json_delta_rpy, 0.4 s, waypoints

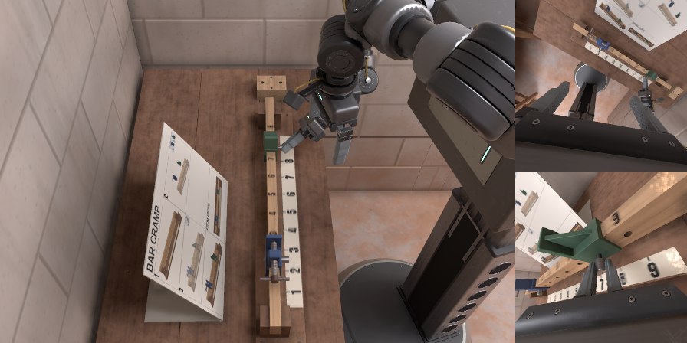R 325 -384 76, 82 15 -55, -24 -79 -57, 16. L 379 -60 512, 0 0 -100, 0 -100 0, 110. Base. Camera 695 511 1251, -18 -57 -80, -96 30 1

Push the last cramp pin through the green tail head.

{"right": {"position": {"x": 16.8, "y": -4.2, "z": -0.3}, "rotation": {"roll": 0.0, "pitch": -0.2, "yaw": -0.1}, "grip": 0.00}, "left": {"position": {"x": 3.2, "y": -1.1, "z": -0.9}, "rotation": {"roll": 0.1, "pitch": 0.2, "yaw": 0.0}}, "base": {"forward": 0.1, "left": 0.0, "turn_left": 0.0}}
